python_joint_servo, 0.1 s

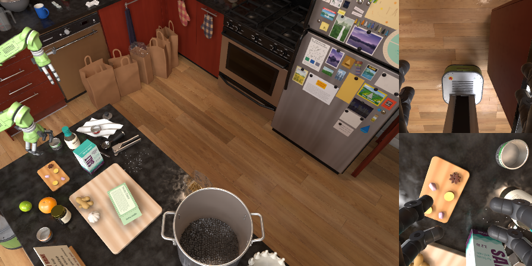R joints 38 -25 87 56 72 -161 4, 386 -430 170, 0 1 -100, 86 51 1, 63, tips 19 -45 147, 18 34 135, -18 35 136, -18 -35 136. L joints -21 48 27 37 121 147 -128, 635 -18 221, 0 0 -100, 0 -100 0, 126, tips 18 74 147, 18 -74 147, -18 -74 147, -18 74 147. Torso joints 842. Base. Camera 396 -1518 1324, 43 43 -79, 73 -68 2
right.servo_j([0.655, -0.436, 1.515, 0.970, 1.261, -2.816, 0.069])
right.gripper.move(0.063)
right.move_thumb(0.019, -0.045, 0.147)
right.move_index(0.018, 0.034, 0.135)
right.move_middle(-0.018, 0.035, 0.136)
right.move_ring(-0.018, -0.035, 0.136)
left.servo_j([-0.369, 0.832, 0.478, 0.647, 2.111, 2.558, -2.232])
left.gripper.move(0.126)
left.move_thumb(0.018, 0.074, 0.147)
left.move_index(0.018, -0.074, 0.147)
left.move_middle(-0.018, -0.074, 0.147)
left.move_ring(-0.018, 0.074, 0.147)
torso.move(0.842)
base.move(0.000, 0.000, 0.000)

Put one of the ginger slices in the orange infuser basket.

right.servo_j([0.737, -0.408, 1.432, 0.994, 1.157, -2.704, -0.229])
right.gripper.move(0.049)
right.move_thumb(0.019, -0.036, 0.137)
right.move_index(0.018, 0.028, 0.130)
right.move_middle(-0.018, 0.028, 0.130)
right.move_ring(-0.018, -0.028, 0.130)
left.servo_j([-0.368, 0.834, 0.484, 0.642, 2.106, 2.565, -2.238])
torso.move(0.840)
